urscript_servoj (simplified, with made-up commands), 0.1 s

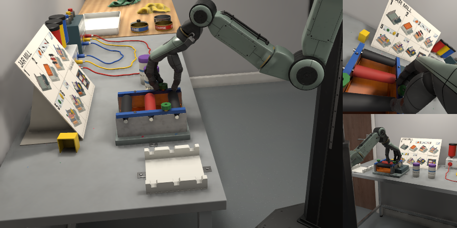R joints 58 6 120 -4 -89 6, 351 -427 119, 1 0 -100, 42 -91 0, 43, tips 20 27 148, 27 85 150, 6 92 151, -16 87 145. Torso joints 667. Base. Camera 1210 491 646, -62 -65 -45, -70 71 -5
servoj([1.0166, 0.1035, 2.0872, -0.0684, -1.5447, 0.1033])
rq_move(160)
set_thumb([0.020, 0.027, 0.148])
set_index([0.027, 0.085, 0.150])
set_middle([0.006, 0.092, 0.151])
set_ring([-0.016, 0.087, 0.145])
set_torso([0.667])
set_base([0.000, 0.000, 0.0000])

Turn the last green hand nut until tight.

servoj([1.0628, 0.1333, 2.0444, -0.0048, -1.5375, 0.0070])
rq_move(167)
set_thumb([0.019, 0.027, 0.148])
set_index([0.027, 0.086, 0.150])
set_middle([0.005, 0.084, 0.150])
set_ring([-0.016, 0.084, 0.145])
set_base([0.000, 0.000, -0.0003])
